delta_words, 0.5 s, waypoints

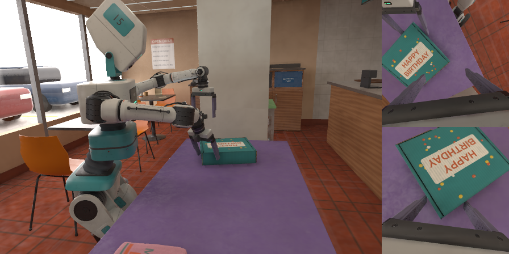R 72 480 1338, 26 92 30, 76 -1 -65, 118. L 67 303 1571, 1 100 0, -83 0 56, 128. Base. Camera 529, -1 23 97, 100 4 0

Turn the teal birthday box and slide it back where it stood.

R right 40 down 3 away 53 tipaway 8 tipright 7 close 1 L left 53 up 21 away 36 ccw 6 tipleft 1 B500500500
